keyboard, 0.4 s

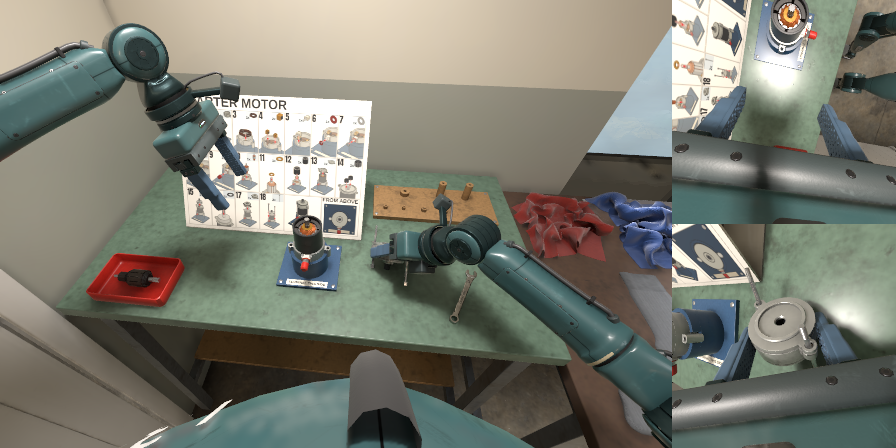R 113 512 410, -45 76 47, 89 41 20, 62. L -177 327 409, 34 94 -4, -11 0 -99, 80. Base. Head 6 46. Camera 1398, 0 72 70, 100 0 0

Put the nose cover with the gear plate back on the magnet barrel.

R> r1 w1 k3 e1 j4 x10
